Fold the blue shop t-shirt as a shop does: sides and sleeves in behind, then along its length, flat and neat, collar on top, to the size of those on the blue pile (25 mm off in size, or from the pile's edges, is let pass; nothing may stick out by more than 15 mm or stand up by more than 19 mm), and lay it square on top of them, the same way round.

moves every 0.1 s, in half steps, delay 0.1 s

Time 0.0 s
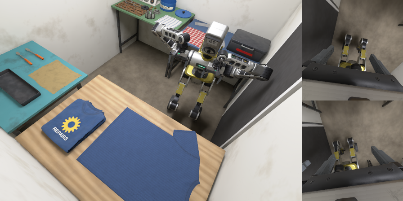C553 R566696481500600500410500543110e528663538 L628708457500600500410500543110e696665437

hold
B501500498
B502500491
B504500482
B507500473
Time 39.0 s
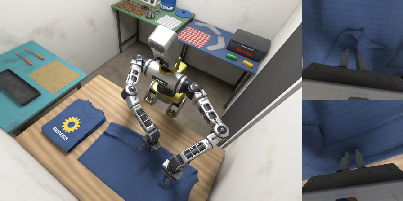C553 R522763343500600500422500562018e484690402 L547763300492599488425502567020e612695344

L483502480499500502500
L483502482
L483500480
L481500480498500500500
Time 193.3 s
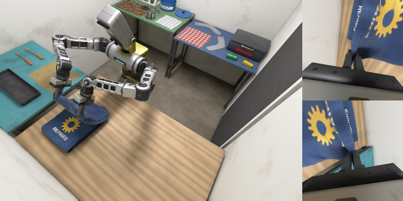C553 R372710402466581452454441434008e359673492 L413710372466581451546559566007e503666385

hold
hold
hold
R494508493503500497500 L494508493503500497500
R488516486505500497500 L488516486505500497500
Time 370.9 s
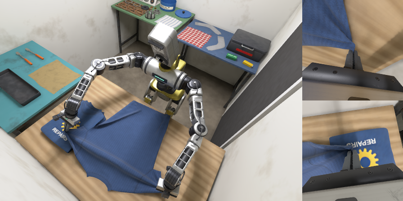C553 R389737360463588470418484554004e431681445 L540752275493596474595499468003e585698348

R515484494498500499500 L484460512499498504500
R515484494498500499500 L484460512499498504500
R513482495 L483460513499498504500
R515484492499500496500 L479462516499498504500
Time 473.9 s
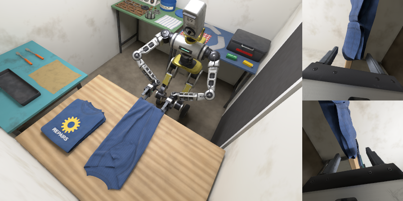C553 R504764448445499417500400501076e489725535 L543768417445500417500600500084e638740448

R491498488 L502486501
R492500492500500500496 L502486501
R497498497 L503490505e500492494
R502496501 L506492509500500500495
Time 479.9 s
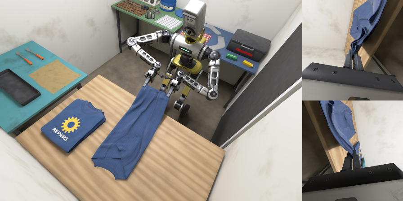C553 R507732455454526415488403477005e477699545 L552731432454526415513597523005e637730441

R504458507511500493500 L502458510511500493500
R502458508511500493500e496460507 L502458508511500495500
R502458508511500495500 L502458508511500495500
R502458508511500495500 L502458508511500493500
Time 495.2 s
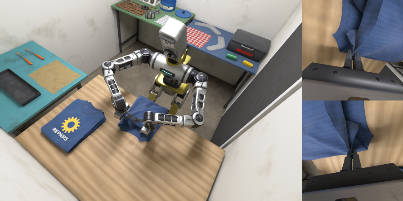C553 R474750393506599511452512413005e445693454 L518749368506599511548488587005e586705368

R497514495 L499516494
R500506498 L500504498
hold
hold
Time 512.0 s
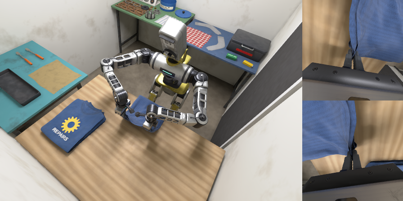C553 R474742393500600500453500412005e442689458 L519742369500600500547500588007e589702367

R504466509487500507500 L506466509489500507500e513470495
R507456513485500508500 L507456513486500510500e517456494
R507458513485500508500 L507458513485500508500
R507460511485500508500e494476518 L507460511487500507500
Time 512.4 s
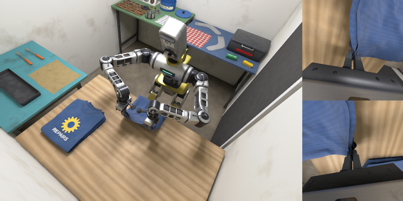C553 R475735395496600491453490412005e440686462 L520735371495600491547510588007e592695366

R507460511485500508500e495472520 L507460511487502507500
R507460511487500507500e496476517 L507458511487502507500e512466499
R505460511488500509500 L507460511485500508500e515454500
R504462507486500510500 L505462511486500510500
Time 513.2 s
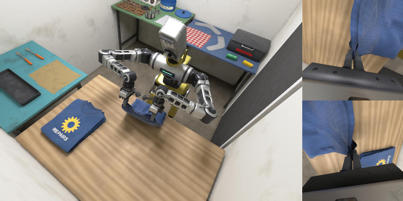C553 R477720399485594471455467417005e438679469 L522720375484594471545533583007e596684366

R504470507484500510500 L503468505484500510500
R501468506484500510500 L502468508484500510500e507466504
R503468505484500508500 L504468507485500508500e510458506
R503468505484500508500 L503468505485500508500e508464506
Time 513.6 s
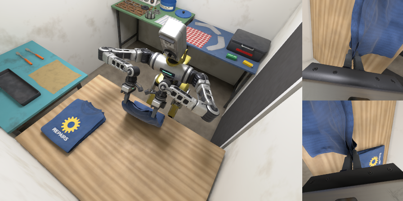C553 R478713401478589459458454422005e438675472 L522713376478589460542546578007e598679367

R503470505485500508500 L503472505485500508500e505476505
R501480504491500506500 L503482503491500506500
R500494502 L500494502497500503500
hold
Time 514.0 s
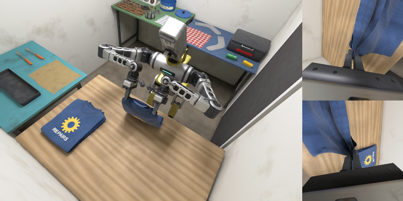C553 R478707402474583451461444427005e438673474 L523707378474583451540555573007e599673368

hold
hold
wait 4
R496512491505500497500 L495512489505500497500
R489526480511500493500 L489524480513500493500
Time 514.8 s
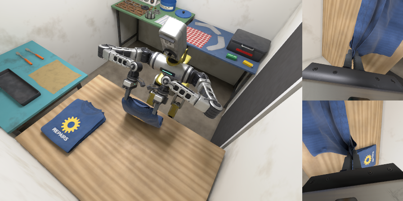C553 R478708401474584452461446426005e438673473 L523708377474584452540554574007e599674368

R486532477515500492500 L488530476514498490500
R486530479515500492500 L486530479512500491500
R489528480513500493500 L486528479513500493500
R488530478512502491500 L488528478515500492500
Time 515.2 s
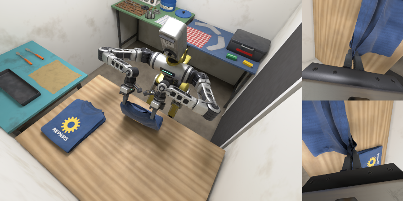C553 R476714397479589461458455421005e438676471 L520713373479590461543544579007e597677367

R486528479514502490500 L488528478515500492500
R488528478515500492500 L486530479515500492500
R488530478515500492500 L486530479515500492500
R488532478515500492500 L488530478513500493500
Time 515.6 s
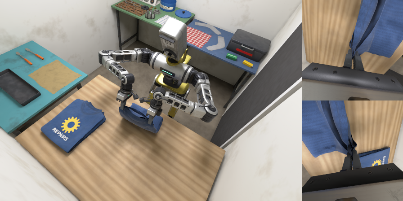C553 R473720392484594471455467417005e439679466 L518720368485595471545532583007e595681367

R486532479513500493500 L488532478511500493500
R486536479511500493500 L486536479511500493500
R486538479511500493500 L486538479511500493500
R488538478511500493500 L486538479511500493500
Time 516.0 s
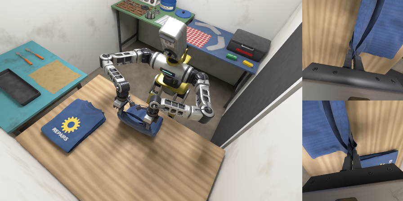C553 R470728387489597480453477414005e441682461 L515727363490597480546522586007e592685366

R488538478511500493500 L488538478511500493500
R489540480511500493500 L488538478511500493500
R486538479511500495500 L488538478511500495500
R486538479511500495500e517512471 L486538479511500495500
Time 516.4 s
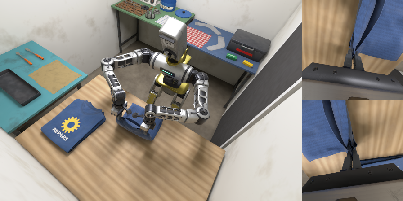C553 R468736382494599489453487413005e444686456 L512736358495599489547512587007e587689367

R488538478511500493500e518514473 L486538479511500493500
R489538480511500493500e520514472 L487538481509500494500
R489536482507500496500 L489538482507500496500e481512507
R490534486503500497500 L492534485505500497500
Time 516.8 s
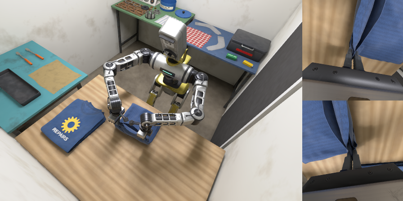C553 R465746377499600497452497412005e449690449 L509746353499600498548503588007e581694368

R491534488503500497500 L493532487503500497500
R491536488504500499500 L493536487504500499500
R495534487504500499500 L492534485504500499500
R493534487503500497500 L493534487503500497500
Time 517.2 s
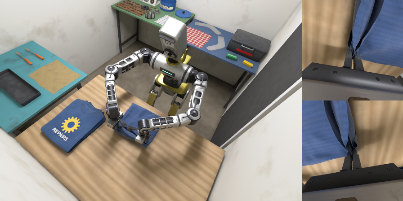C553 R464752374500600500452500412005e451693446 L508752350501600500548499588007e578696369

R493534487503500497500 L493534487503500497500
R493532489504500499500 L493532489
R496520493504500499500 L496520493502500500500
hold
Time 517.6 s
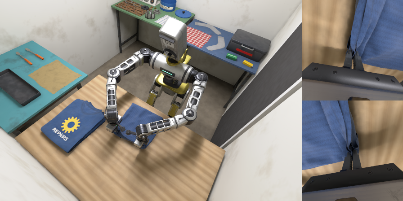C553 R462759372501600502453503412005e455697442 L507759348502600503548497588007e573700371

hold
hold
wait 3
R501502504 L503502503 B501500500
R504502507 L504502507 B504500500
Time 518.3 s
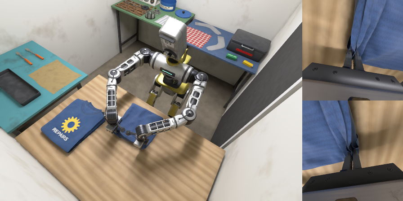C553 R462759372502600503452503412005e456698442 L507759348502600503548496588007e573700372

R505502511 L505502511 B506500500
R508502515 L507502513 B508500501
R509500520 L511502518 B510500501
R512502522 L513502519 B511500501
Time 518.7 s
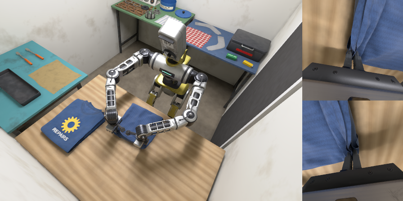C553 R462759372502600503453503412005e453698441 L507759348502600503547496588007e574701369

R512502524 L512502522 B513500500
R513502526 L514500523 B514500500
R515502525 L515502525 B515500501
R517502527 L517502527 B515500501
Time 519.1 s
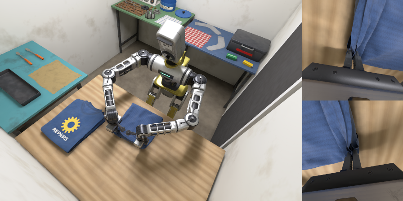C553 R462759372502600503453503412005e446698441 L507759348502600503547497588007e576701362

R517502529 L517502527e519496493 B515500501
R516502529 L515502527 B516500501
R515502527 L515500527 B516500501
R515502525e489496515 L516502525 B515500501
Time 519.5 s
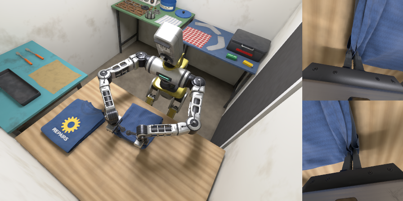C553 R462759372501600503453503412005e438698438 L507759348502600503547497588007e578701354

R515500525500502500500e489494515 L514502523 B513500501
R512500524e491496513 L512502522500502500500 B512500500
R510502522 L509502520 B511500500
R509502518 L509500518 B510500501
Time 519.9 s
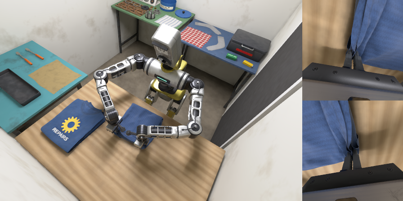C553 R462759372501600502452502412005e434697437 L507759348502600503547497588007e578701350

R508502515 L508500515 B508500501
R507502511 L507500511 B506500500
R504502507 B504500500
L501502504
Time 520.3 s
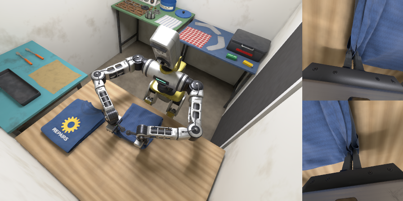C553 R462759372501600502452503412005e431697435 L507759348502600503547497588007e578701346

L500502502
hold
hold
R500502502502500500500 L500502502502500500500
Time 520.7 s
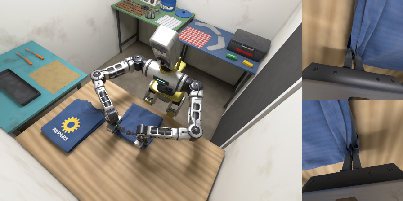C553 R462759372501600502452503412005e430697435 L507759348502600503548497588007e578701346

R501504504504500499500 L501504506504500499500
R503504505505500497500 L503506505503500497500
R503506505505500497500 L503506505503500497500
R501504504
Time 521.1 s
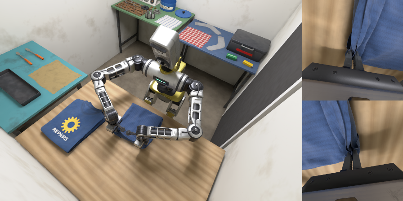C553 R463759373503600505452506412005e431697435 L507759349503600505547494588007e578702346

L500502502502500500500
hold
hold
hold
R500506502499500502500 L500508500496500501500
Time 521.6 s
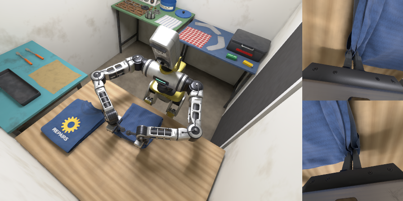C553 R463760373503600505452506412005e431698435 L507760349503600506547493588007e578702346

R500510502493500504500 L500512502493500504500
R500508502495500503500 L502510501493500504500
R499502502 L502504500
hold
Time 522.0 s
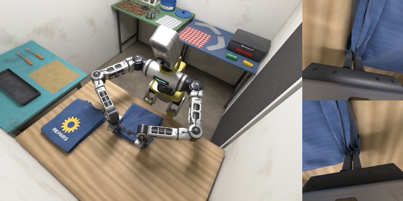C553 R463760373501600502452502412005e430698436 L507761349501600502547498588007e579703346

hold
hold
L500506500
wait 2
R500502500500500500510 L502504500500500498506
R498502499500500500504 L500504498
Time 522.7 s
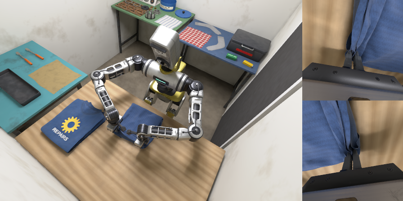C553 R463760373501600502452502412005e430698436 L507761349501600502547498588007e579703346

R495502495500500500512 L499504494500500500508
R494502493 L496504493
R496502493500500500520 L496504493500500500508
R496502491 L496504493
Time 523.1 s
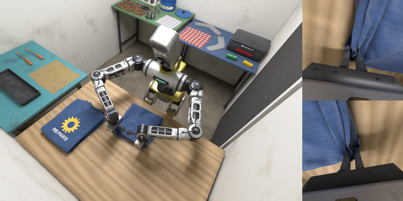C553 R462760372501600502452502412017e430698436 L507761348501600502547498588017e579703346

R496500491500500500509 L496502493500500500508
R496500493 L496502491
R496500493500500500508 L496504493500502500509
R496500491 L496504493
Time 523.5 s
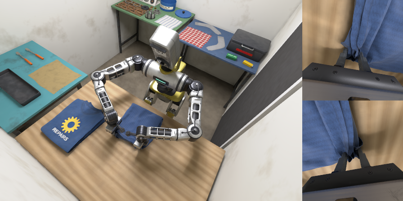C553 R461760371501600502452502412034e431698435 L506761347501600502547498588033e578703346

R496502491500500502508 L496502493500500500508
R496502493 L496502491
R496500493500500500508 L496504491500500500508
R494500493 L496504491
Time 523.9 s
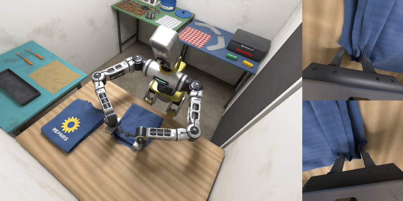C553 R461760369500600502452502412050e432698433 L505761345501600502548497588050e577703346

R496502493500500500507 L496502493498500500507
R496502493 L496502493
R496502493500500500507 L496504493498500500507
R496502493 L496504491
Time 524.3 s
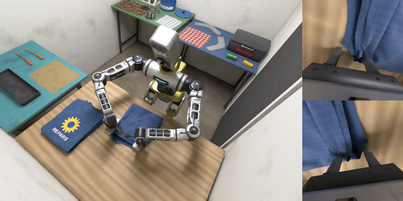C553 R460761367501600502452502412065e432698433 L505761344501600502548498588065e576703346

R496502493498500500508 L496504491500500500508
R496502491 L496504491
R494502491500500500507 L496504493500500500507
R496502493 L496502491498500500500
